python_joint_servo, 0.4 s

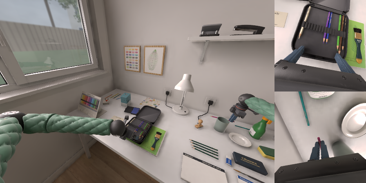R joints 71 58 -71 61 86 -85 109, 886 -685 68, 4 10 -99, -95 31 0, 7. L joints 75 54 -97 132 39 -66 66, 640 130 51, 52 -22 -83, -39 -92 0, 104. Torso joints 588. Base. Camera 151 10 640, 89 13 -43, 14 -99 0
right.servo_j([1.242, 1.015, -1.236, 1.071, 1.497, -1.488, 1.908])
right.gripper.move(0.007)
left.servo_j([1.316, 0.941, -1.688, 2.308, 0.686, -1.144, 1.158])
left.gripper.move(0.104)
torso.move(0.588)
base.move(0.000, 0.000, 0.000)

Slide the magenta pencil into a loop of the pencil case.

right.servo_j([1.319, 1.068, -1.189, 1.220, 1.493, -1.629, 1.968])
right.gripper.move(0.000)
left.servo_j([1.309, 0.934, -1.696, 2.296, 0.684, -1.145, 1.158])
torso.move(0.587)
